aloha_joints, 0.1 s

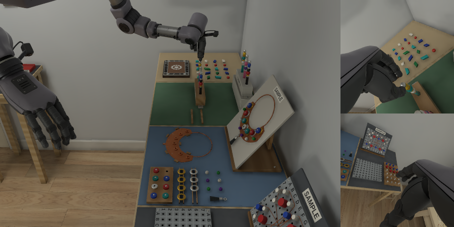R joints -17 71 133 38 -62 46, 430 -399 373, 0 0 -100, 100 0 0, 96, tips 15 -12 123, 26 105 124, 5 106 125, -16 106 122, -40 102 103. L joints 4 25 87 -10 -102 107, 374 542 180, 1 0 -100, 39 -92 0, 21, tips 15 -28 124, 22 -65 125, 5 -65 125, -11 -40 66, -27 -38 59. Torso joints 783. Base. Camera 942 -742 777, -42 72 -55, 87 49 -1
[0.065, 0.434, 1.511, -0.180, -1.789, 1.874, 0.22, 0.015, -0.028, 0.124, 0.022, -0.065, 0.125, 0.005, -0.065, 0.125, -0.011, -0.040, 0.066, -0.027, -0.038, 0.059, -0.304, 1.233, 2.316, 0.669, -1.086, 0.809, 1.00, 0.015, -0.012, 0.123, 0.026, 0.105, 0.124, 0.005, 0.106, 0.125, -0.016, 0.106, 0.122, -0.040, 0.102, 0.103, 0.783, 0.000, 0.000, 0.000]

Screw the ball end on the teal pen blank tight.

[0.208, 0.404, 1.310, -0.130, -1.924, 2.154, 0.22, 0.015, -0.028, 0.124, 0.022, -0.065, 0.125, 0.005, -0.065, 0.125, -0.011, -0.040, 0.066, -0.027, -0.038, 0.059, -0.307, 1.240, 2.316, 0.671, -1.080, 0.814, 1.00, 0.015, -0.012, 0.123, 0.026, 0.105, 0.124, 0.005, 0.106, 0.125, -0.016, 0.106, 0.122, -0.040, 0.102, 0.103, 0.783, 0.000, 0.000, 0.000]
